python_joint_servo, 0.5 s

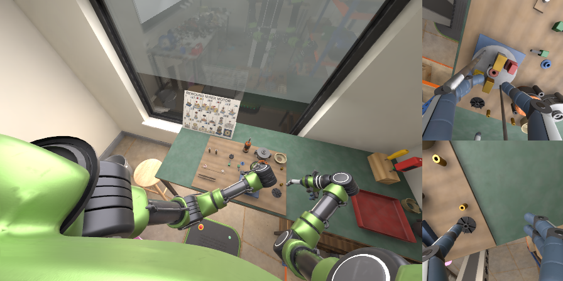R joints 33 6 98 39 -111 85, 454 -387 109, -1 -3 -100, -26 -96 3, 108, tips 0 -63 145, 12 62 146, -12 62 146. L joints -51 12 93 -34 -85 -113, 436 -130 124, -1 -9 -100, 95 31 -3, 41, tips 0 24 146, 12 -23 147, -12 -46 148. Torso joints 767. Base. Camera 102 19 912, 54 17 -82, 29 -96 0
right.servo_j([0.568, 0.111, 1.702, 0.689, -1.943, 1.484])
right.gripper.move(0.108)
right.move_thumb(0.000, -0.063, 0.145)
right.move_index(0.012, 0.062, 0.146)
right.move_middle(-0.012, 0.062, 0.146)
left.servo_j([-0.883, 0.204, 1.622, -0.585, -1.489, -1.968])
left.gripper.move(0.041)
left.move_thumb(0.000, 0.024, 0.146)
left.move_index(0.012, -0.023, 0.147)
left.move_middle(-0.012, -0.046, 0.148)
torso.move(0.767)
base.move(0.000, 0.000, 0.000)

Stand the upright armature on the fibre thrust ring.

right.move_thumb(0.000, -0.063, 0.146)
right.move_index(0.012, 0.062, 0.147)
right.move_middle(-0.012, 0.062, 0.147)
left.servo_j([-0.770, 0.356, 1.675, -0.551, -1.615, -2.200])
left.gripper.move(0.056)
left.move_thumb(0.000, 0.037, 0.146)
left.move_index(0.012, -0.036, 0.147)
left.move_middle(-0.012, -0.036, 0.147)
